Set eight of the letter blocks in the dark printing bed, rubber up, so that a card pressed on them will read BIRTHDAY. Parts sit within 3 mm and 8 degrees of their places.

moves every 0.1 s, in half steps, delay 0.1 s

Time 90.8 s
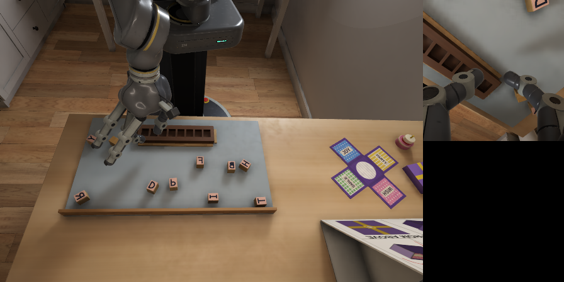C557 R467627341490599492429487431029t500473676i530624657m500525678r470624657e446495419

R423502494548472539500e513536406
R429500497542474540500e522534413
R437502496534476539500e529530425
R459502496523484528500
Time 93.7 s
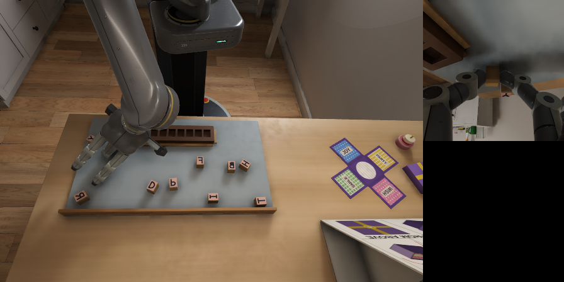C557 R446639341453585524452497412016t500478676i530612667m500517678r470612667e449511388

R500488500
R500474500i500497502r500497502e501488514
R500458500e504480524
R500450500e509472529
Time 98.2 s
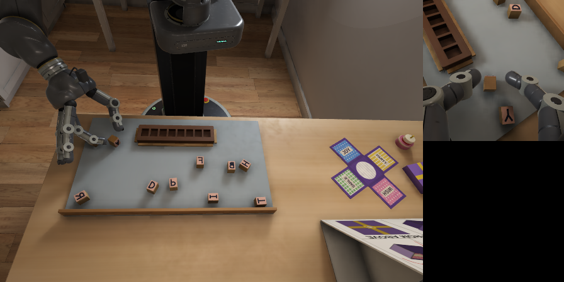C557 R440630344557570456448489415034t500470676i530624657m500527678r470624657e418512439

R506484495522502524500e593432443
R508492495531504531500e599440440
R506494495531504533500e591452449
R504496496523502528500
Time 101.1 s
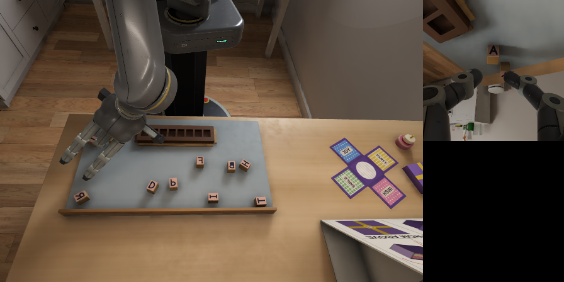C557 R445629341452585522454497411030t500472676i530624657m500525678r470624657e466499394

R502522500
R502524498
R500524500
R498528500
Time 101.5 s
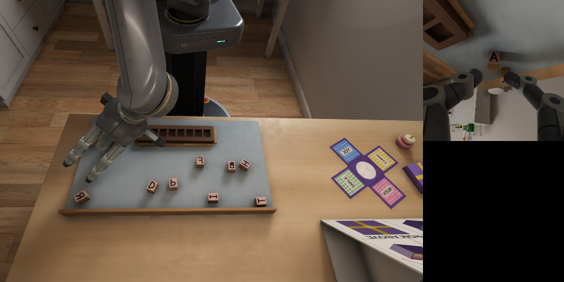C557 R445633341452585523454498411030t500472676i530624657m500525678r470624657e466501391

R500532500t500505500m500496500
R502524500t500506500m500495500
R500510500t500506500m500495500
R500504502t500506500m500495500
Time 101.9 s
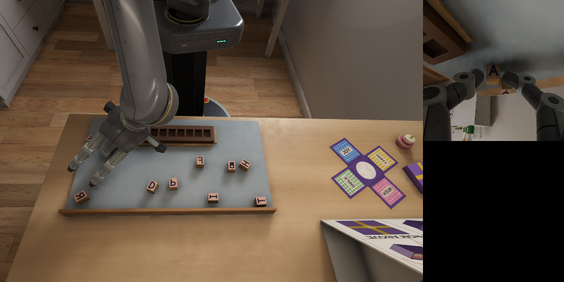C557 R445639341452585523454498411022t500476676i530624657m500522678r470624657e465504387

Rt500505500m500495500
Rt500503499i500499501m500496499r500499501
Rt500504498i500493506m500494497r500493506
hold
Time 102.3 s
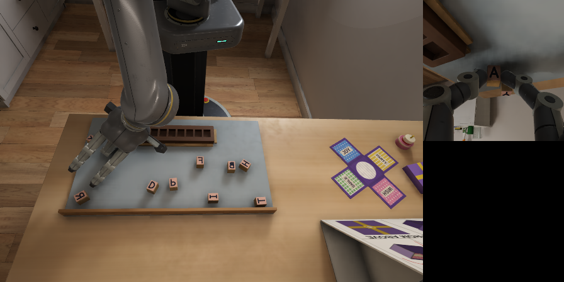C557 R445639342452585522454497411017t500480677i530624657m500520679r470624657e465504387

Rt500506498i500492506m500492497r500492506
Ri500492506m500492498r500492506
Ri500492506r500492506
Rt500505499i500492505r500492505
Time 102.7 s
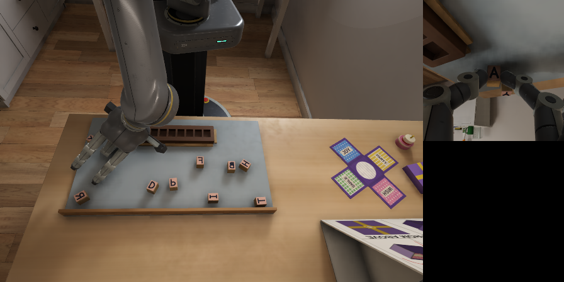C557 R445639342452585522454498411016t500480676i530614666m500519678r470614666e465504387

Re514498497
Ri500496503r500496502e532494497
R500500500e542494496
Re542494496
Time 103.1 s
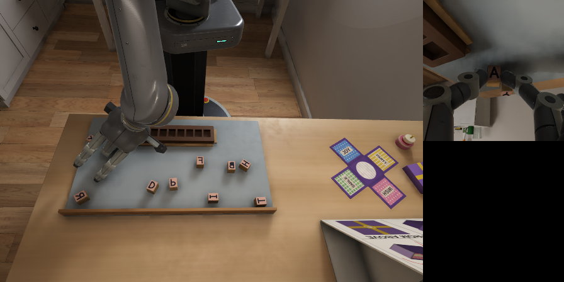C557 R445639342452585523454498411016t500480676i530607670m500519678r470607670e468504387

Re540494496
Ri500501499r500499501e540496496
Re540498496
Re540498496
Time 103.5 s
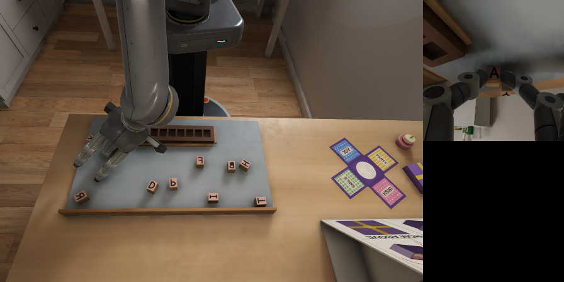C557 R445639342452585523454498411016t500480676i530606671m500519678r470606670e477502386

Ri500499500e540500496
Re540500496
Re538502496
Re538504496
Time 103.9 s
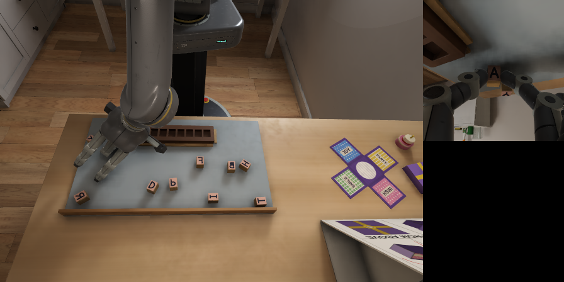C557 R445639341452585522454498411016t500480676i530606671m500519678r470606671e486502386

Re540504496
Re540504496
Re538506496
Re538508496
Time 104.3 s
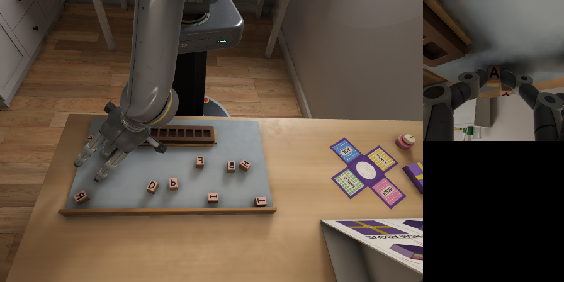C557 R445639341452585522454498411016t500480676i530606671m500519678r470606671e494503385

Re540508496
Re540510496
Re540512496
Re540512496
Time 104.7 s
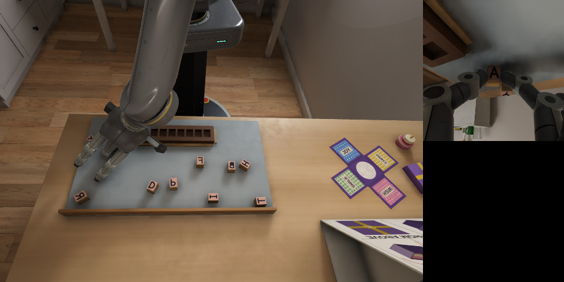C557 R445639341452585522454498411016t500480676i530606671m500519678r470606671e503504384

Re540514496
Re540514496
Re540516496
Re540518496
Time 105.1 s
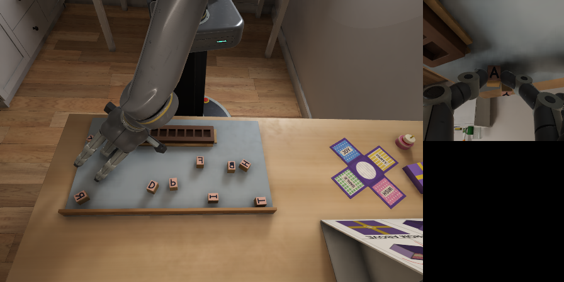C557 R445639341452585522454498411016t500480676i530606671m500519678r470606671e511507383

Re540520496
Re540520496
Re540522496
Re540524498
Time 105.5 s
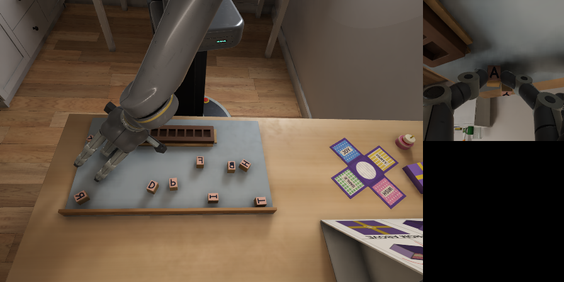C557 R445639341452585522454498411016t500480676i530606671m500519678r470606671e522512382

Re540526498
Re538526496
Re538528496
Re538530496
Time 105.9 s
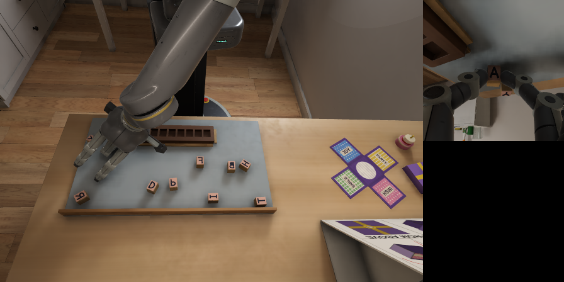C557 R445639342452585522454498411016t500480676i530606671m500519678r470606671e531518382

Re538532498
R500494500e530524501
R500480500
R500464500
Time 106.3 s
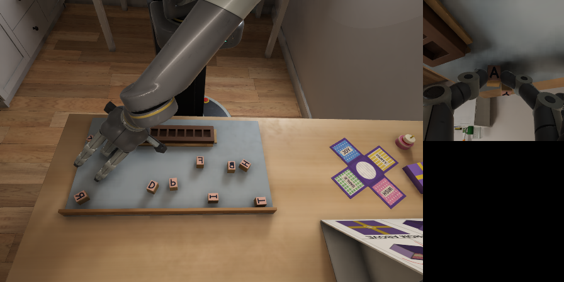C557 R445639341452585522454497411016t500480676i530606671m500519678r470606671e536523382

R500452500
R498454498498502498500
R496468498493508491500
R492484497486516477500
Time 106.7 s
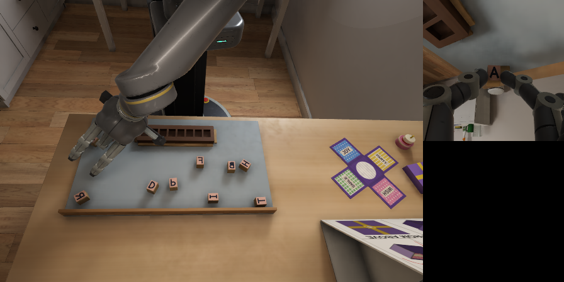C557 R445630341453585522454497411016t500480676i530606671m500519678r470606671e536517386

R489494493476524464500
R487496491465530455500
R485496491457532452500
R485496493453532454500e383438540
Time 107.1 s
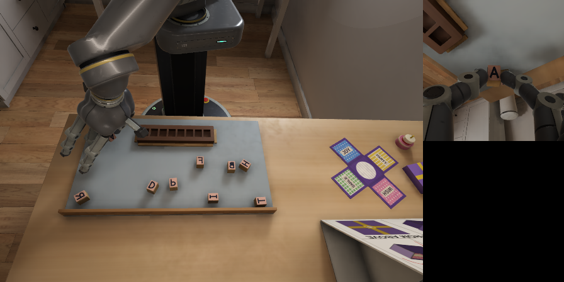C557 R444628339483598508436495424016t500480676i530606671m500519678r470606671e511501391

R487498493452532461500
R491500495450532465500
R492500497453530470500
R492500497455526476500
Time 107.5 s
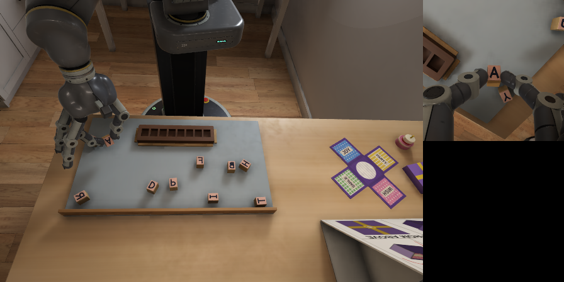C557 R442628337509596474418492443016t500480676i530606671m500519678r470606671e490492400

R496504496458524480500
R496504498458524482500
R496504498458524484500e463508494
R496512498465520487500
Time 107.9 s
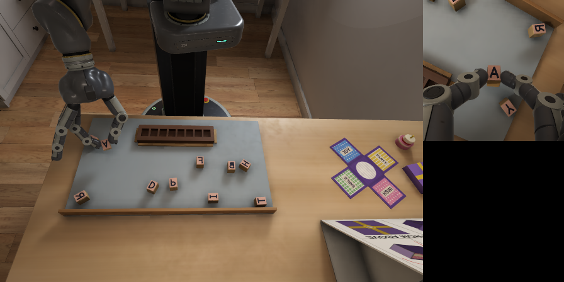C557 R441628335514584447409490460016t500480676i530606671m500519678r470605671e482491403

R498524498471516493500
R498532498481510496500
R498536500
R500534502
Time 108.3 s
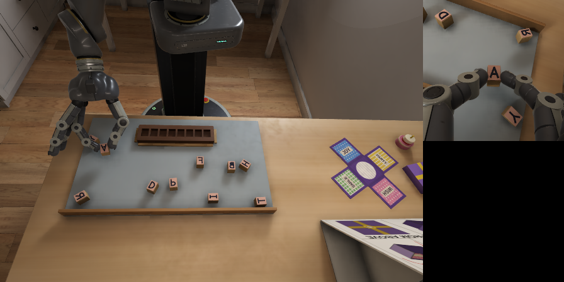C557 R440632334512570429404489473016t500480676i530606670m500519678r470606671e476496396

R500526502
R502516502
R502510500
R500506500
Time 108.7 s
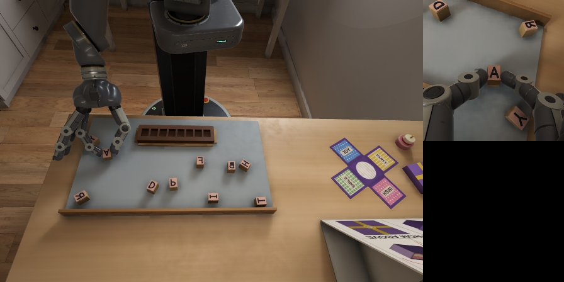C557 R440638335512569429404489473016t500480676i530606671m500519678r470606671e474501389

hold
hold
hold
Rt500502499m500496499
Rt500499500m500501500
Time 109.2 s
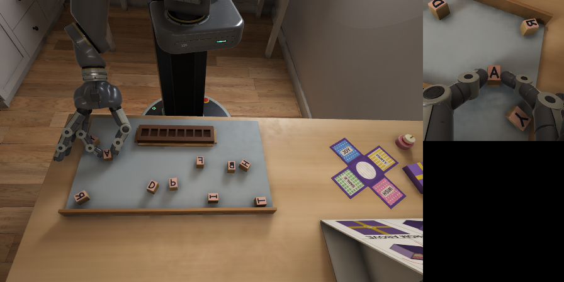C557 R440638335512569429404489473016t500480676i530606671m500519678r470606671e474501389

Rt500498500m500502500
Rt500497500m500503500
Rt500496500m500504500
Rt500491500i500506496m500507500r500506496
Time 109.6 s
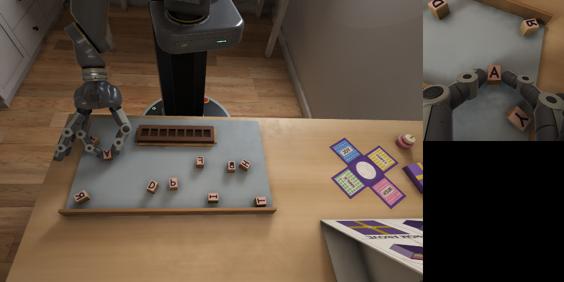C557 R440638335512569429404489473020t500478677i530606671m500522679r470606671e474501389

Ri500512492m500505500r500512492
Rt500495499i500513491r500514490
Ri500511492r500512491
Ri500508494r500508494
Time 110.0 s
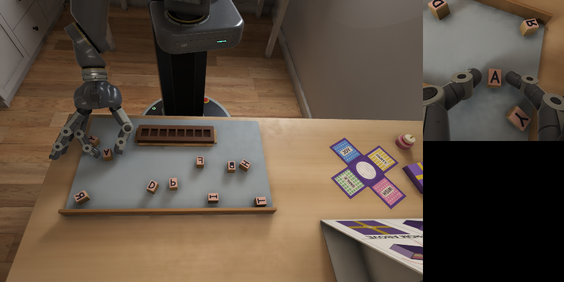C557 R440638335512569429404489473034t500471676i530616664m500527679r470616664e474501389

R500490500i500505496m500500499
R500476500r500502498
R500464502
R500454500i500502498r500502498
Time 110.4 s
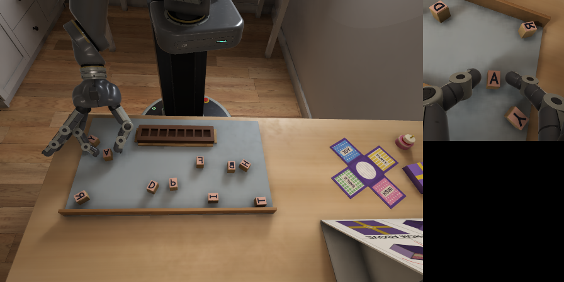C557 R440636335512569429404489473034t500470676i530623658m500527678r470623658e474499391

R502460498512502501500
R504474498526502501500r500504496
R504486496534502503500i500503497
R499494492536504502500e543492510
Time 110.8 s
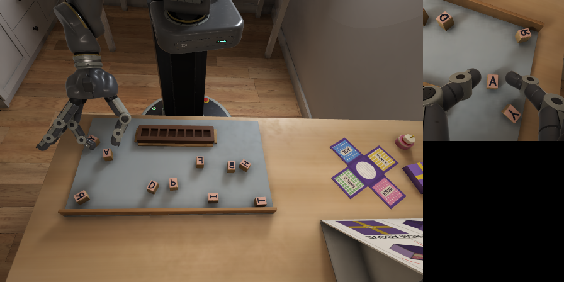C557 R441628335511577438404492473034t500470676i530622659m500527678r470622659e481491404

R497496492537504504500e555504485
R499498494531502505500e548510477
R500498496522502504500i500504496
R500500498514502501500
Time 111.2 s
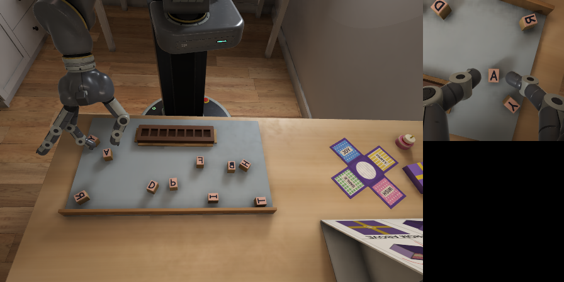C557 R440627334508589456403496474034t500470676i530622659m500527678r470622659e489492402

hold
R500500500
hold
Rt500499500m500501500
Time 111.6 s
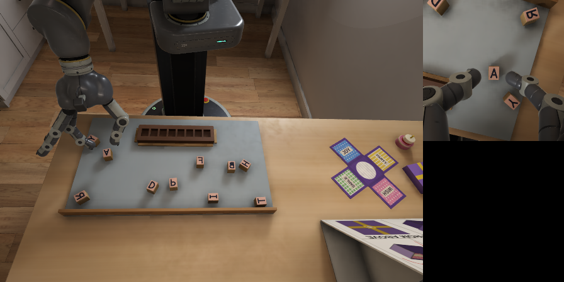C557 R440627334507592461403497475034t500470676i530622659m500527678r470622659e492493400

R499500494500498500500
R497500486500494500500
R489502465500488500500
R480504438498480500500
R473504414498472500500
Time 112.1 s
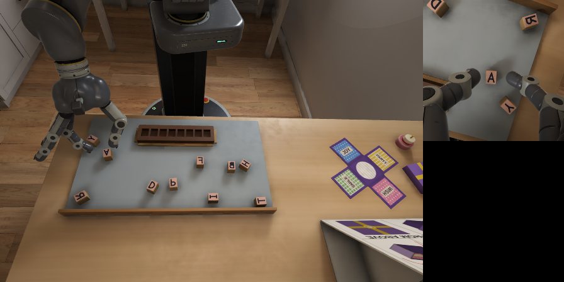C557 R439627330509592462405497470036t500469676i530622659m500528678r470622659e491494396

R468504403498468498500
R471504408498470498500
R474504420496474498500
R485502445496482500500
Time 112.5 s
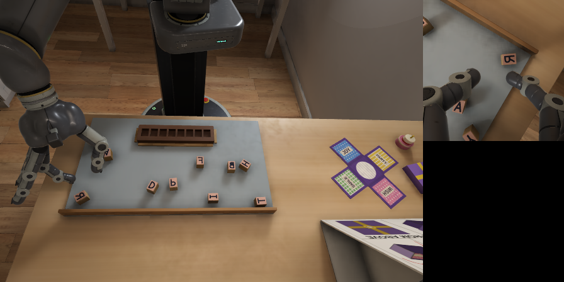C557 R432628308519592465415498447036t500469676i530622659m500528678r470622659e482508379

R491500473498490500500
R497500490
R498502498
R500502500
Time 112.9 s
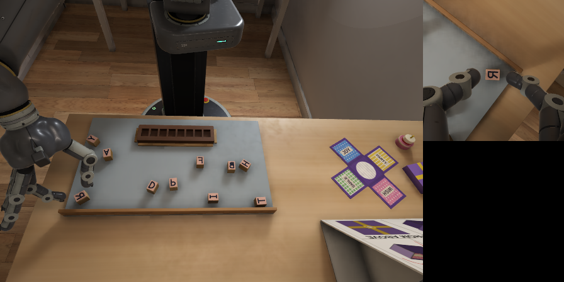C557 R431629302522591466419498442036t500469676i530622659m500528678r470622659e480510377

hold
R500500500
hold
hold
R500512500
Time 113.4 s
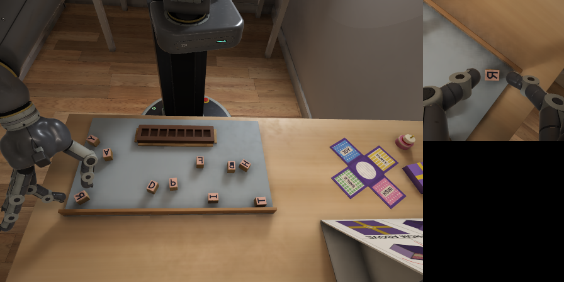C557 R431629302522591465419497442036t500469676i530622659m500528678r470622659e480510377

R500532500
R500540500
R500534500t500501500i500502498r500503497
R500522500t500509500m500491500
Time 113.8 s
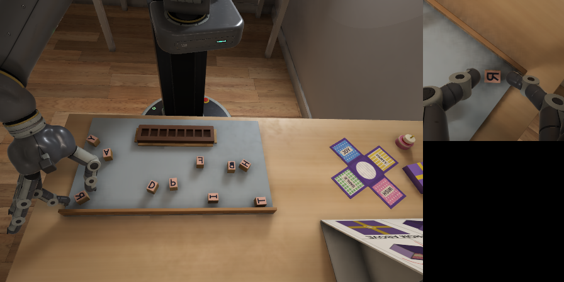C557 R431636302522591465419498442036t500469676i530622659m500528678r470622659e479513374

R500514500t500502500m500497500r500502498
R500508500t500504499i500499500m500494499r500499500
Rt500505500i500504497m500495500r500503497
R500502500t500504500m500496500
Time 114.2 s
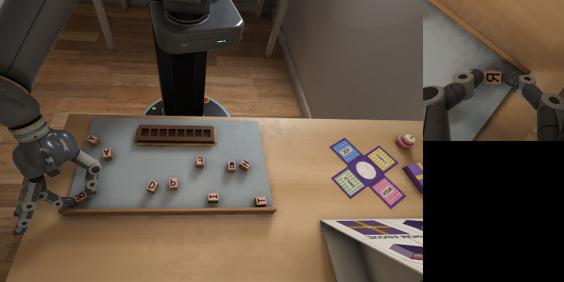C557 R431638302522591465419497442026t500474675i530619662m500523677r470618662e478515373

Rt500499500m500501500
Rt500501499i500502498m500496498r500504497
R500502500t500502499i500497502m500495498r500499500
Rt500503499i500495504r500497502
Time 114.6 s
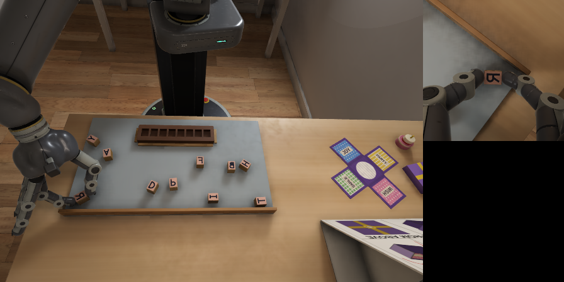C557 R431639302522591465419497442023t500475675i530620661m500521677r470620661e478515373

Ri500496503r500494505
Ri500499501r500492506
R500492500
R500478500i500501499r500497502
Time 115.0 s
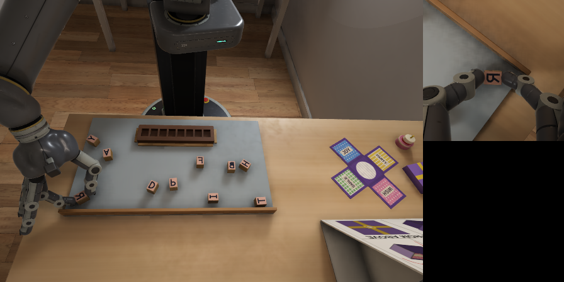C557 R431639302522591465419497442023t500475675i530613667m500521677r470613667e478515373

R507462507500508500500r500497502
R516450517500518502500e541462532
R529456529500534504500i500498501r500497502e557452545
R542474542502552504500i500497502r500498501e568448556
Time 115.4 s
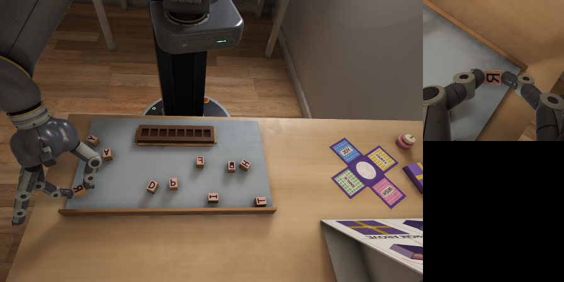C557 R432630305517591463413496450023t500475675i530613666m500521677r470609669e482510377

R547488550502560504500i500496502r500498501
R545496546502558504500i500496502r500498501
R542500542504554504500i500496502r500498501
R540502540504552502500i500497502
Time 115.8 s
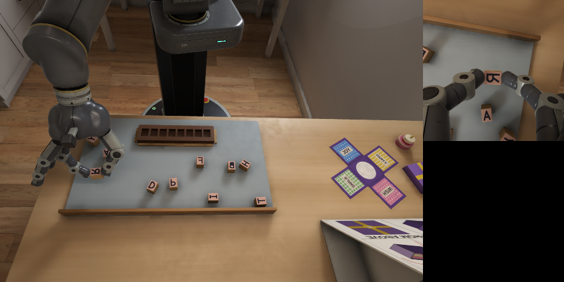C557 R442627315498592461400495492023t500475675i530608669m500521677r470607670e498500389

R538502538504550502500
R538502536504548502500
R538502536504548504500e610530515
R540502538506550503500
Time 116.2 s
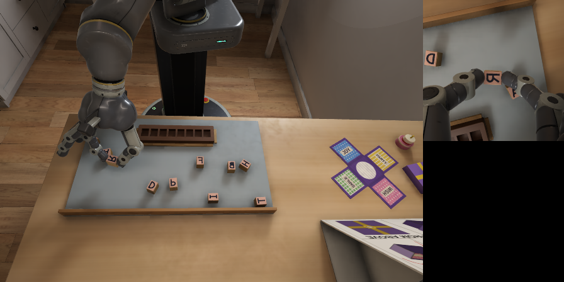C557 R450628324484593466405494530023t500475675i530606671m500521677r470606671e514499396

R542500538506552501500
R540500538504554502500
R542500542506560501500
R549500547506566499500
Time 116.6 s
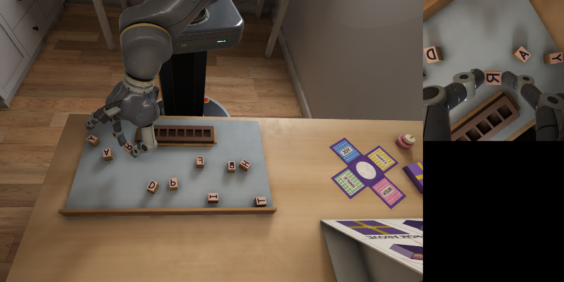C557 R460628334471594481429492570023t500475675i530606671m500521677r470606671e548515401

R553502551506572499500
R554502557508578497500
R549502553508572497500e548564513
R541504544508562497500e527538507
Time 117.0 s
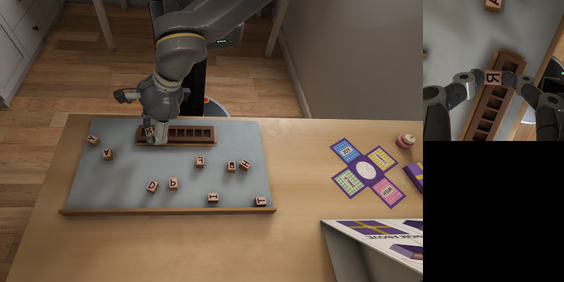C557 R472628346467594502476490597023t500475675i530606671m500521677r470606671e566533407

R527510529506544497500
R516518515504522498500
R505522508502508498500
R500520502
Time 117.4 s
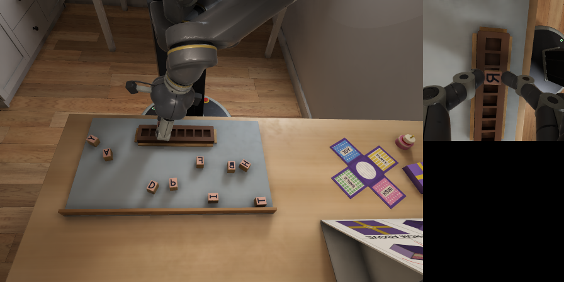C557 R476631351470595510497488599023t500475675i530606671m500521677r470606671e568538406

R500512500502500500500
hold
hold
R500502500
R500506500
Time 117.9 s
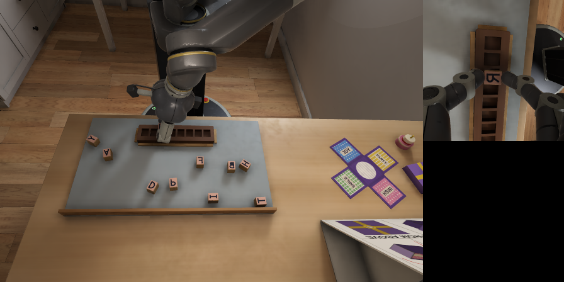C557 R476632351470595511497488599023t500475675i530606671m500521677r470606671e568539405

R500510502
hold
R498502500
R498502496
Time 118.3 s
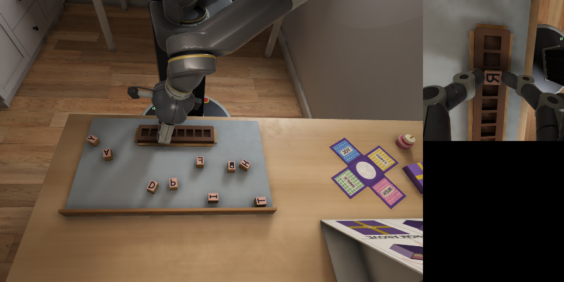C557 R476634351470595511497487599023t500475675i530606671m500521677r470606671e568540405

R495502494
R500502498494500505500
R504504504489500511500
R507506507487500515500
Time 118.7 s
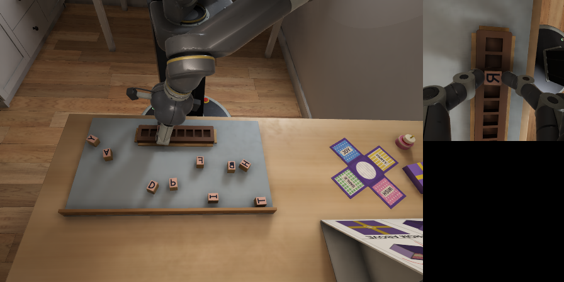C557 R475634350469594510497489599023t500475675i530606671m500521677r470606671e569541405

R505506506488500517500
R502504502491500511500
R502500502
hold
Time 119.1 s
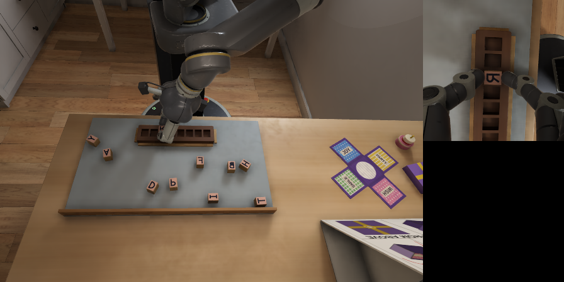C557 R476635351459591502498497600023t500475675i530606671m500521677r470606671e576549414

hold
Rm500497499
Rt500501500m500499500
Rt500499500m500501500
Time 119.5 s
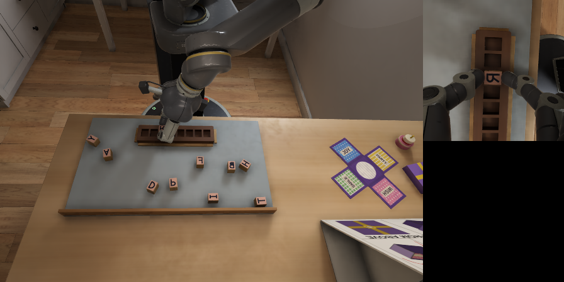C557 R476635351459591501498498600023t500475675i530606671m500521677r470606671e576549414

Rt500498500m500502500
Rt500497500m500502500
Rt500498500
R500498500t500497500i500508495m500504500r500508495
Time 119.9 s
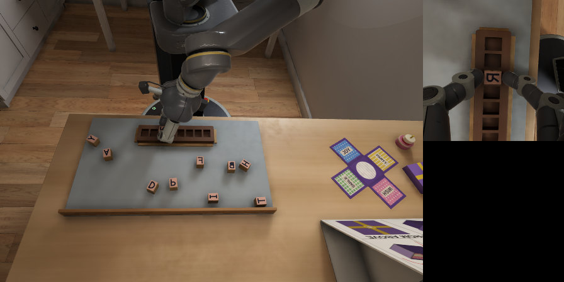C557 R476635351459591502498498600027t500473675i530606671m500523677r470606671e576549414

R500488500t500497500i500513491m500505500r500513491
R500476500i500514490r500514490
R498470500i500511492r500511492
R492470499502502498500t500502500i500508494m500498500r500508494
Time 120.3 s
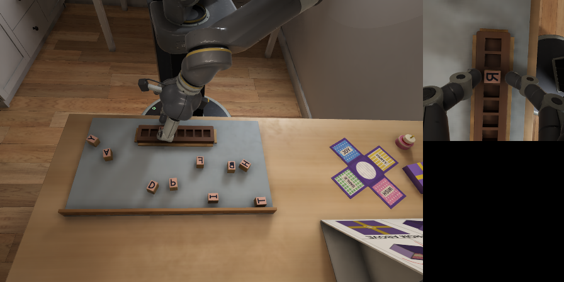C557 R476633351459591501498498600034t500470676i530617663m500527678r470617663e576548415

R467480493502510496500i500502498m500496499r500502498
R439494488499516494500i500502498m500498500r500502498
R414500484499524490500t500502500i500500499m500498500r500499500
R398500482499528486500t500501500i500501499m500500501r500501499
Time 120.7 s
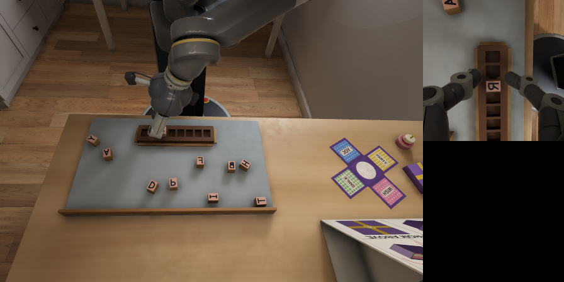C557 R469628350462592504505497600030t500472676i530624658m500525677r470623658e571544407

R390500481497530486500t500502500i500499501m500497500r500499501
R390498481497530486500t500500501i500501499m500501500r500502499
R394498480497528488500t500499500m500501500
R400498482495526490500t500499500
